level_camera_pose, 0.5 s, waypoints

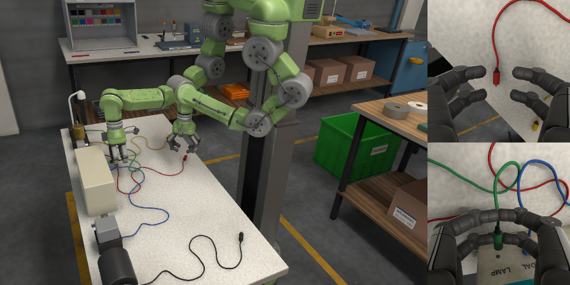R -337 747 1108, 6 99 -14, 43 -16 -89, 0, tips 18 -5 129, 18 4 130, -18 10 129, -18 -13 129. L -91 735 1203, -3 100 1, -99 -3 14, 32, tips 18 24 131, 18 -24 131, -18 -24 131, -18 24 131. Base. Camera 795, 3 50 87, 100 -5 0
R416687527506599486543484411000t500500500i500500500m500500500r500500500 L477684551497600501401497514032t500500500i500500500m500500500r500500500 B500500500

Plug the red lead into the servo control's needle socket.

R415687527506599486543484411000t500517487i500474478m500474481r500526481 L478685551499600501401499516032m500501500
